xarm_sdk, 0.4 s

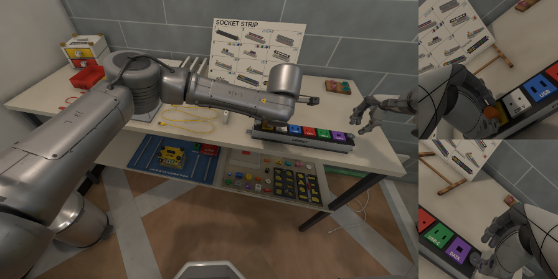R 536 -512 958, 0 0 -100, 98 -18 0, 28, tips 15 28 134, 25 73 136, 7 73 135, -11 43 71. L 606 -242 927, -4 0 -100, -97 25 4, 22, tips 15 -30 134, 25 -67 135, 6 -70 134, -11 -46 61. Base. Camera 133 -6 1368, 66 -2 -75, -3 -100 0
right.set_servo_cartesian([536.3, -511.6, 958.5, 179.7, 0.2, 79.5])
right.set_gripper_position(232)
right.move_thumb(14.9, 28.3, 134.0)
right.move_index(25.4, 72.7, 135.7)
right.move_middle(7.1, 72.8, 134.8)
right.move_ring(-11.0, 43.5, 71.1)
left.set_servo_cartesian([605.9, -242.4, 927.0, 177.9, -0.8, -104.5])
left.set_gripper_position(183)
left.move_thumb(15.2, -29.9, 133.6)
left.move_index(24.8, -67.2, 134.8)
left.move_middle(6.1, -69.7, 134.3)
left.move_ring(-10.8, -46.1, 60.7)
base.move(0.0, 0.0, 0.0)

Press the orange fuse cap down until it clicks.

right.set_servo_cartesian([536.3, -511.9, 958.2, 179.7, 0.2, 79.5])
right.move_thumb(14.9, 27.9, 134.7)
right.move_index(25.5, 72.7, 135.7)
right.move_middle(7.0, 72.7, 134.8)
right.move_ring(-11.0, 43.5, 71.2)
left.set_servo_cartesian([605.4, -242.1, 944.4, 177.9, -0.8, -104.5])
left.set_gripper_position(273)
left.move_thumb(14.7, -25.7, 133.6)
left.move_index(25.8, -75.6, 134.9)
left.move_middle(7.1, -75.6, 134.8)
left.move_ring(-10.7, -43.7, 70.4)
base.move(-0.1, 0.0, 0.0)
